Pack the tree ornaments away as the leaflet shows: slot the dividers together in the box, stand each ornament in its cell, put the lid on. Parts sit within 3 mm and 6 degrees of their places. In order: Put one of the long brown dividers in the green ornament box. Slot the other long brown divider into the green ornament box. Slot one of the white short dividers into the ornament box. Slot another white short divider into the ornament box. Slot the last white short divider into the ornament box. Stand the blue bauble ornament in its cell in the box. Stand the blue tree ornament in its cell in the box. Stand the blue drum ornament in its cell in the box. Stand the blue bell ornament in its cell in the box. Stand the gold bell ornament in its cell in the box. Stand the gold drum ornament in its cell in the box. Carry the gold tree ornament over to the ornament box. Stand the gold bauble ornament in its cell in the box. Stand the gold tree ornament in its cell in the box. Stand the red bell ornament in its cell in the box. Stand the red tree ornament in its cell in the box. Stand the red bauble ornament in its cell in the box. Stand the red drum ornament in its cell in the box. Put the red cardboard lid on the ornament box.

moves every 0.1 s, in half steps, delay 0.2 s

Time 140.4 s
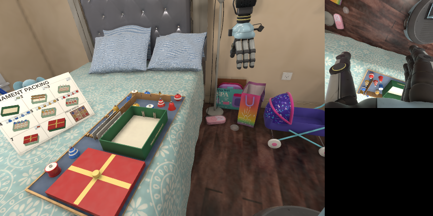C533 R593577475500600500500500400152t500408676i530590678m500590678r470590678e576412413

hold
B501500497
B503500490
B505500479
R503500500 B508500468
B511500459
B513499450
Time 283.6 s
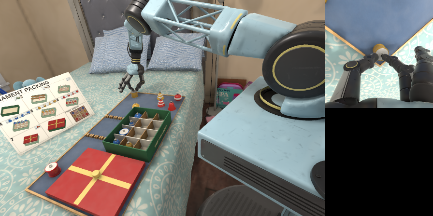C533 R438624519480598492410478463007t500488676i530602674m500518678r470601674e484509425

R498498498i500497501r500497501
R498496498
R500496500
hold
hold
hold
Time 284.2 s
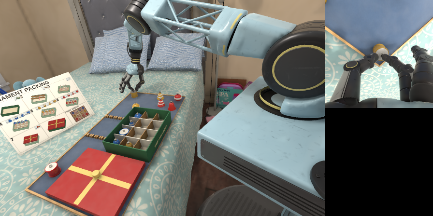C533 R437624519480598492410478463007t500488676i530595676m500518678r470595676e484509425

R500484500
R500464500
R500440500
R500426496
R503422478
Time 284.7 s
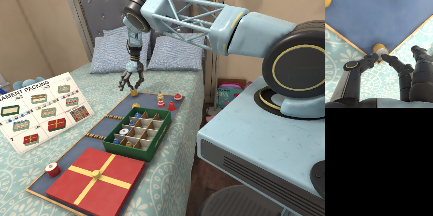C533 R438619519480598492410478463007t500488676i530595676m500518678r470595676e484506424

R507430457
R513456429
R515482409e488422434
R515498399
R517500399
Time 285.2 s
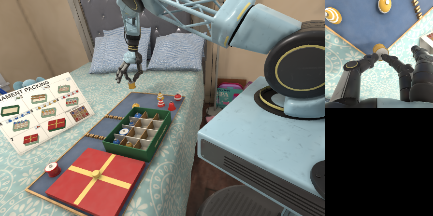C533 R440602507479597492410478463007t500488676i530595676m500518678r470595676e482489414

R517500399498498498500
R519498400
R519498400
R517500399
R517500399e511448441
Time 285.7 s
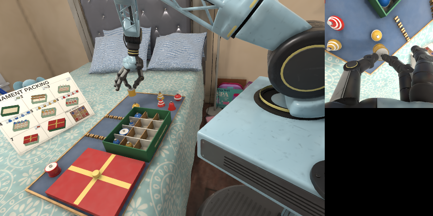C533 R444602480479597492410477462007t500488676i530595676m500518678r470595676e480471395

R517500399
R519498400
R517500397
R517500399
R517498399
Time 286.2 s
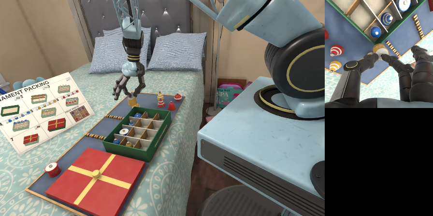C533 R449602452479597492410478462007t500488676i530595676m500518678r470595676e483457379

R517498399500498498500
R517500399
R518500402
R518500403
R517504409
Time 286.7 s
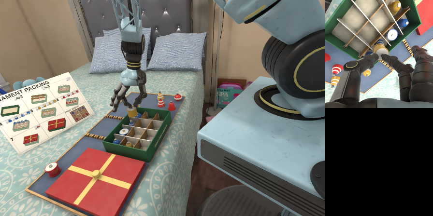C533 R453603425480598492410478461007t500488676i530595676m500518678r470595676e489446363

R514510421
R509514445e511490489
R504512464e506496499
R504508482
hold
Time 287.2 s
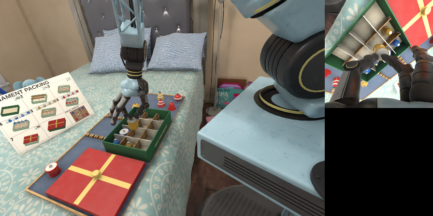C533 R457605405480598492410478461007t500488676i530595676m500518678r470595676e494440354

hold
hold
R502520502500500496500
R502542502501500492500
R500560502
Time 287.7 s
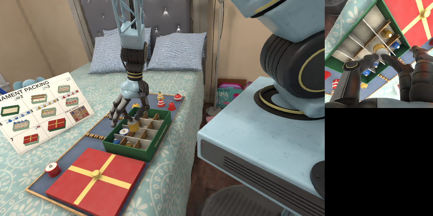C533 R457606403480598492410479461007t500488676i530595676m500518678r470595676e495439354

R500564502
R502554502
R500536500
R500522498
R502514500
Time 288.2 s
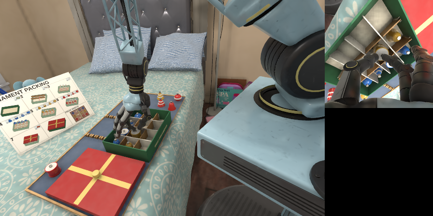C533 R457621404484598492410482461007t500488676i530595676m500518678r470595676e484449358

R502508500
hold
hold
hold
Rt500509495i500507496m500483493r500508496
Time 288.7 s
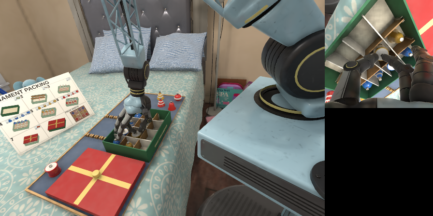C533 R457623404483598492410482461007t500488676i530595676m500518678r470595676e483452361

Rt500499499i500520489m500492498r500517491
Rt500493500i500522487m500499500r500523487
Rt500493500i500516489m500501500r500519487
Rt500494500i500513490r500514489
hold
Rt500499500m500502501
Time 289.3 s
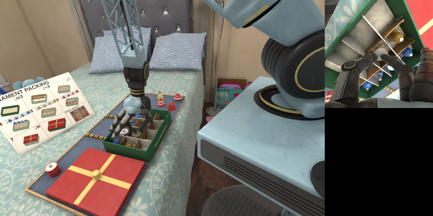C533 R457623404483598492410482461010t500483676i530616664m500516678r470617664e483452361

R500498500
hold
R500492500
R500470500m500499500
R501448508500498498500
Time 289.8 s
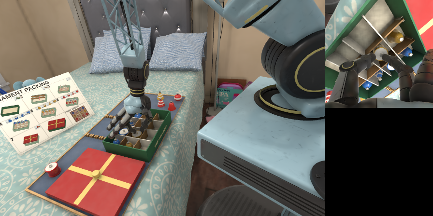C533 R457623404484598492410482461015t500480676i530624657m500519678r470624657e483451361

R511454544
R518474581502498496500
R526492602502496496500
R527498604
R525500606500498498500
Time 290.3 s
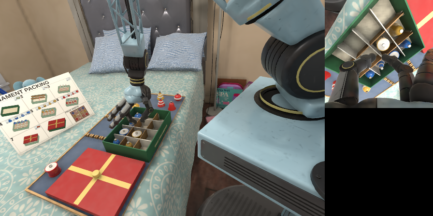C533 R459614413485599493410483460014t500480676i530624657m500518678r470624657e487447360

R525500606502496496500
R525500604502496496500
R525500604502498496500
R525500606502498498500
R525500604502496498500
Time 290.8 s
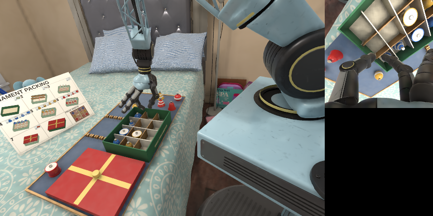C533 R467614441488599493411486456014t500480676i530624657m500518678r470624657e484455374

R527500604502496496500
R527500604504498497500e504534561
R525500604504498499500
R525500604502496498500
R525504604502496498500
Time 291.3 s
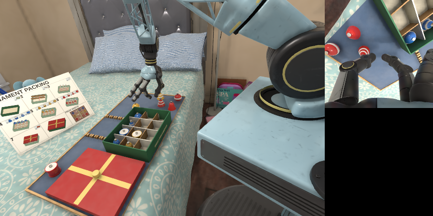C533 R474614469491599494412490453014t500480676i530624657m500518678r470624657e483465391

R524508600502498498500
R522512583504498499500
R515518560504498499500
R506514531
hold
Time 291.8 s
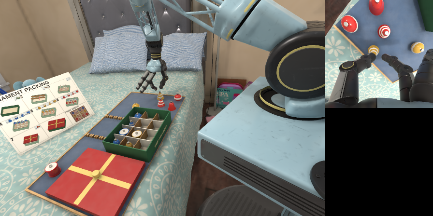C533 R481615496494600495413492451014t500480676i530624657m500518678r470624657e485477407

hold
hold
R496516500t500499500m500502500
R494532499t500496500m500505500
R496538500
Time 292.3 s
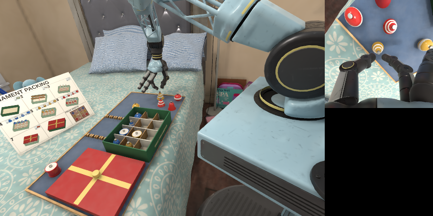C533 R482617500494600497414493450014t500480676i530624657m500518678r470624657e485479410

R500530498
R500516498t500498500
R500506500
hold
hold
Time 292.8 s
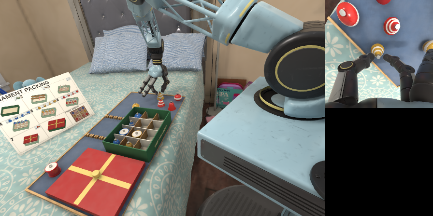C533 R481624500494600497413493450023t500476676i530624657m500522678r470624657e483484412

Rt500501500m500497500
Rt500505500m500494500
hold
Rt500505500m500494499
Rt500505500m500494499
Rt500505500m500495500
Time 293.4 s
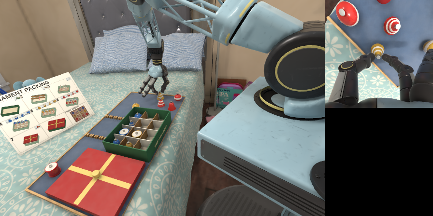C533 R481625500494600497414493450016t500478676i530624657m500518678r470624657e484484412

Rt500505500m500495500
Rt500502499i500499500m500496498r500499501
Rt500505497i500497503m500490495r500493506
Rt500508496i500493506m500486493
Ri500492506r500492506
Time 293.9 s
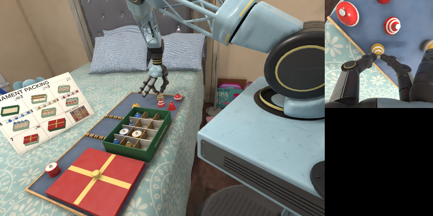C533 R481624500494600497414493450008t500482676i530622660m500514678r470624658e484484412

Rt500509497i500491507r500492506
R500498500i500492505r500492506
Ri500493505m500487495r500492505
Ri500495503r500492505
R500498500i500494504r500492505
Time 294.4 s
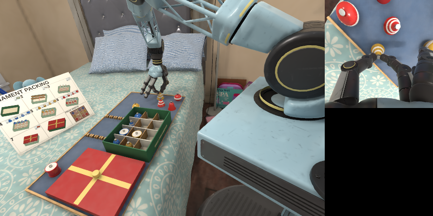C533 R481624500494600497414493450006t500483675i530610669m500513677r470611667e484484412

R500496500i500496502r500492505
R500494500i500497502r500492504e506492503
R500492500
Ri500498501
Ri500499500r500497501
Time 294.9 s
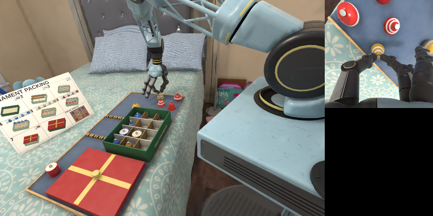C533 R481623500494600497414493450006t500483675i530604673m500513678r470599675e484483412

hold
Ri500498501
R500494500t500508497i500496502m500488495
R500474500t500506498m500490496
R500448500t500505498m500491497
R499422496t500504498i500498501m500493497
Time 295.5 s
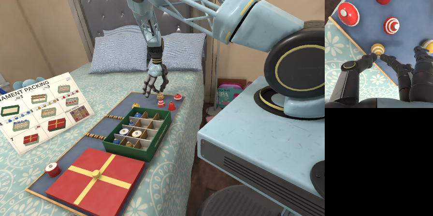C533 R481623500494600497414493450006t500483675i530601674m500513678r470595676e484482412

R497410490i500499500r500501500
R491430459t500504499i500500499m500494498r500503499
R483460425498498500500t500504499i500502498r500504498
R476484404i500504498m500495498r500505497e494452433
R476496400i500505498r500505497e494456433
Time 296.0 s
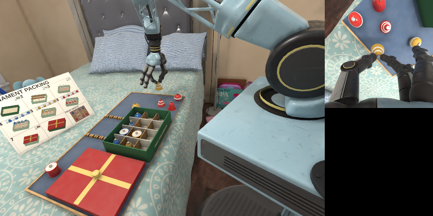C533 R480604496493600497414493450007t500482675i530597675m500513678r470596676e486470403

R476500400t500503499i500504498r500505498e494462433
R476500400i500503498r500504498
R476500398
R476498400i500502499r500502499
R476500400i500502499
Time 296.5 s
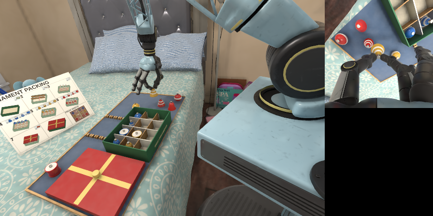C533 R473602470493600497414493450007t500482676i530603672m500513678r470604672e485459385

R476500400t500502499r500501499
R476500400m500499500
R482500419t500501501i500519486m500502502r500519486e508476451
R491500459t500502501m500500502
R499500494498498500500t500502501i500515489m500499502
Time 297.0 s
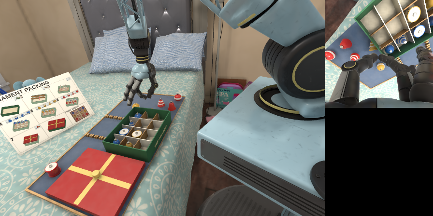C533 R467602443493600497414493450000t500485675i530605671m500508676r470605671e485451366

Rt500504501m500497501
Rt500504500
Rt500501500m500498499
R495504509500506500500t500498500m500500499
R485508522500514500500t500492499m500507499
